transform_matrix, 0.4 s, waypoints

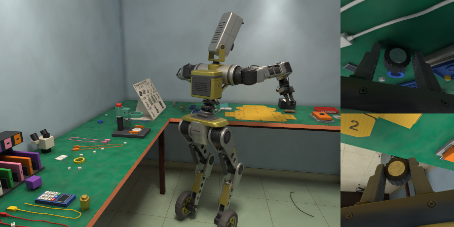R 554 -330 124, -17 -47 -87, 94 -34 0, 36. L 355 260 19, 22 38 -90, -86 51 0, 50. Base. Camera -1373 -864 540, 72 64 -26, 66 -75 -1
right matrix: 0.294 0.940 -0.173 0.554 0.814 -0.341 -0.471 -0.330 -0.501 -0.002 -0.865 0.124; gripper: 0.036
left matrix: -0.459 -0.860 0.223 0.355 -0.770 0.510 0.384 0.260 -0.444 0.004 -0.896 0.019; gripper: 0.050
base: 0.000 0.000 0.000

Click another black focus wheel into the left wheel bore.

right matrix: 0.292 0.940 -0.174 0.554 0.815 -0.340 -0.470 -0.330 -0.501 -0.005 -0.866 0.124; gripper: 0.001
left matrix: -0.441 -0.861 0.255 0.354 -0.746 0.509 0.430 0.259 -0.500 -0.001 -0.866 0.020; gripper: 0.000
